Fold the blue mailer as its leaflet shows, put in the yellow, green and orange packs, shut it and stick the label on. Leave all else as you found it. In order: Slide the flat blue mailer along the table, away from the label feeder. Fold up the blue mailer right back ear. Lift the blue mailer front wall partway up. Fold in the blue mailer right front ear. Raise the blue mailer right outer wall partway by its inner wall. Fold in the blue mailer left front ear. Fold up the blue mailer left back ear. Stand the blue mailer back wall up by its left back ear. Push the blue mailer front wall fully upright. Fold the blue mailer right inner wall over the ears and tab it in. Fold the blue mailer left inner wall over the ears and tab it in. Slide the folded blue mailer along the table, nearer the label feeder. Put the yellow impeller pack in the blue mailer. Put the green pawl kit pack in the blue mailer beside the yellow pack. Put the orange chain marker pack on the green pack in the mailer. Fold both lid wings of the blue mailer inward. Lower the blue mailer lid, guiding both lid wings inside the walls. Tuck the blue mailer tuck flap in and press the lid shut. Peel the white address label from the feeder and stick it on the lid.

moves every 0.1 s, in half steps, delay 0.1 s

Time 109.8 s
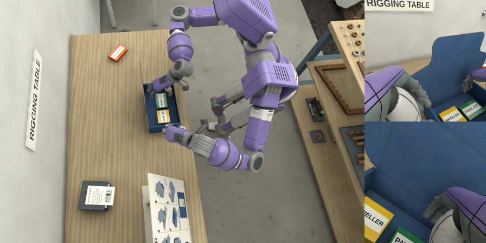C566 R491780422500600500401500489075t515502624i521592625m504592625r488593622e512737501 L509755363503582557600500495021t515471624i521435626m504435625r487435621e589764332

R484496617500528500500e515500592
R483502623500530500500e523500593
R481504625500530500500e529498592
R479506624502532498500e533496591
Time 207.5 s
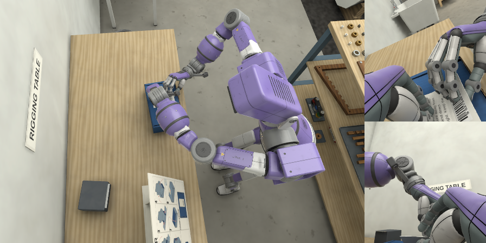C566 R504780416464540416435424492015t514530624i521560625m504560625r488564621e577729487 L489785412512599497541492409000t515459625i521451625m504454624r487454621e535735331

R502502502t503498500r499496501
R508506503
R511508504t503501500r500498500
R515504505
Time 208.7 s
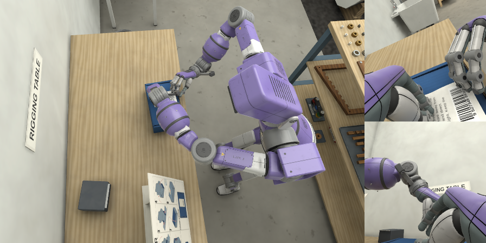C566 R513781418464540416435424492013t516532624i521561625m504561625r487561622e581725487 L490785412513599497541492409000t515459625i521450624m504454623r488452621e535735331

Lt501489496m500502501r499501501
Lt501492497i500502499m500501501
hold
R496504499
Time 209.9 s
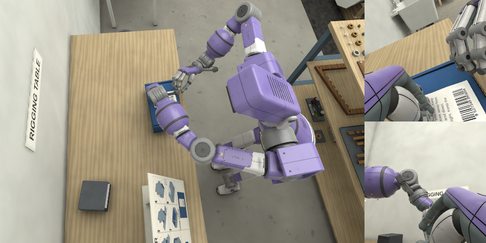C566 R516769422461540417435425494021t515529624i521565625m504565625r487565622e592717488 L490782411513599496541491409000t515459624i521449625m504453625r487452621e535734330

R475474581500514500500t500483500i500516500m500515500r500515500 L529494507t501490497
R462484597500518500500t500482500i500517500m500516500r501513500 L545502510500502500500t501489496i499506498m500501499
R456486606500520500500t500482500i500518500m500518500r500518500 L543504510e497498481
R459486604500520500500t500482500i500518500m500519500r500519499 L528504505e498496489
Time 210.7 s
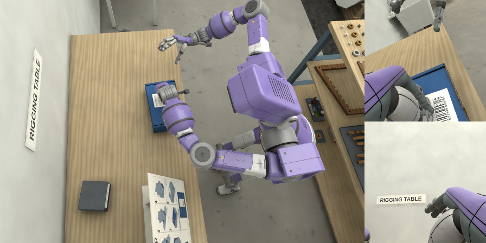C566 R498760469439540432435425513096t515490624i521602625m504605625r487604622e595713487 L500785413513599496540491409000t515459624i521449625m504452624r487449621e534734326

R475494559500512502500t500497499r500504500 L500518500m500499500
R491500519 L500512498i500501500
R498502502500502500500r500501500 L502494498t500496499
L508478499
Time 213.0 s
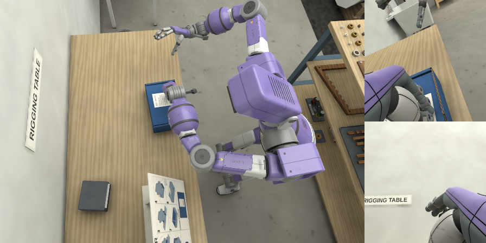C566 R496760473436540434436424516096t515488623i522606624m504606625r487607622e593714487 L508785415512599497540492409000t515459624i521449625m504452624r487450621e534735324

hold
Lt500496498i500501500m500499501
Lt501492497i500504499m500500501
Lt501489496i499505498m500501500
hold
Li499505498
hold
Li499506498
L501502496t501492498i500504499m500500501
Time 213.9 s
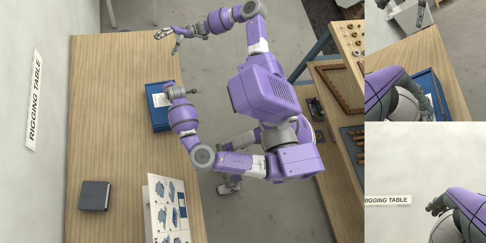C566 R496760473436540434436424516096t515488623i522606624m504606625r487607622e593714487 L508785415512599496540492409000t515457623i521449625m504452624r487450621e534735324

L501470492t501498499i500501500m500498501e497476493
L506440481502494500500t500501500i500499501m500496502r500497501e495462471
Re506504501 L517434452507478505500t499519503i501481504m499482504r499480505e495458428
L528444422510464510500t499543502i502464503m498455503r498456503
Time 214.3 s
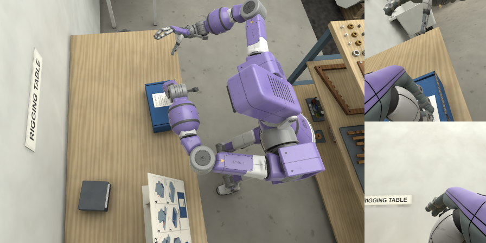C566 R496760473436540434436424516096t515488623i522606624m504606625r487607622e594715488 L510774408510600501551496414011t514466625i522438628m503441627r487438625e533729316

L536450401514454513500t500552499i500454499m500453501r499454500
L540454391516450515500t501539496r502467497
L542456390516448515500i498479495m502483497
L542456390516446515500t501506498m501491497r501491497
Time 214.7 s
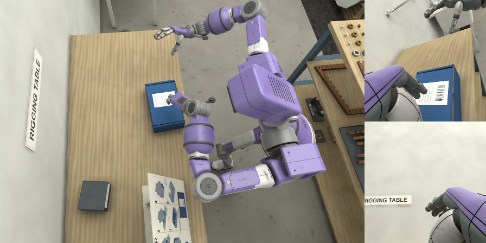C566 R496760473436540434436424516096t515488623i522606624m504606625r487607622e594715488 L517765388497599512575510435096t515511623i521400626m504400627r487398623e537724290

L543456388516446515500t500501500r500495498e538484415
L535464409512456510500m500497499e532482437
L519480449505476505500
L504496487
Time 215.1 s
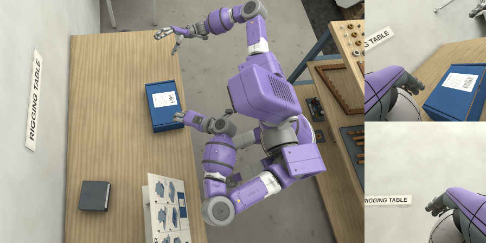C566 R496759473436540434436424516096t515488623i522606624m504606625r487607622e594715488 L524757369483597519590523462096t515512623i521394624m504394625r487393622e544721276

hold
hold
hold
hold
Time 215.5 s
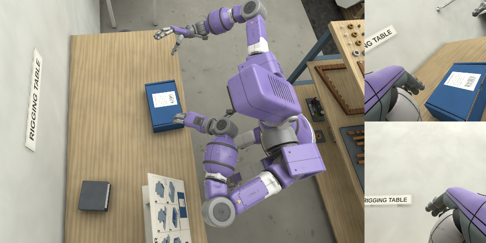C566 R496760473436540434436424516096t515488623i522606624m504606625r487607622e594715488 L524757369484597518590522462096t515512623i521394624m504394625r487393622e544721276

hold
hold
hold
hold
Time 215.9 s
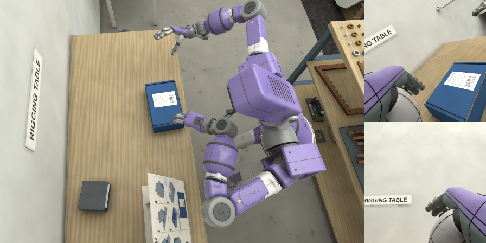C566 R496760473436540434436425516096t515488623i522606624m504606625r487607622e594715488 L524757370484597518590522462096t515512623i521394624m504394625r487393622e544721276

hold
hold
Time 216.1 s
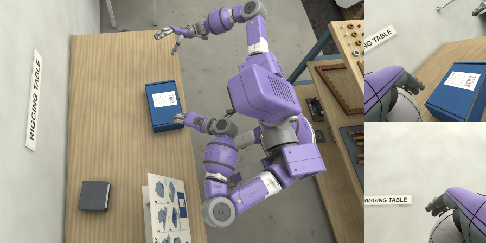C566 R496760473436540434436425516096t515488623i522606624m504606625r487607622e594715488 L524758370484597518590522462096t515512623i521394624m504394625r487393622e544721276

hold
hold
hold
hold
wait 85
done
